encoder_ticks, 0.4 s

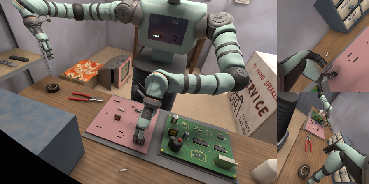R joints 2 80 19 88 144 -102 -31, 399 -500 201, -1 0 -100, 51 86 0, 81, tips 13 -10 103, 18 89 104, 3 90 105. L joints 71 32 -67 90 60 -92 102, 569 38 76, 0 0 -100, -100 -1 0, 26, tips 13 -19 104, 20 -58 106, 5 -59 105. Torso joints 221. Camera 888 86 525, -76 -18 -62, -32 94 11
2070,2962,2260,3051,3688,892,1697,81,13,-10,103,18,89,104,3,90,105,2851,2409,1291,3077,2733,1002,3213,26,13,-19,104,20,-58,106,5,-59,105,221

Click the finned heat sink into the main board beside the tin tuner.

2072,2961,2257,3051,3686,892,1696,81,13,-10,103,18,89,104,3,90,105,2841,2400,1270,3052,2702,1041,3207,27,13,-19,104,20,-58,106,5,-59,105,222
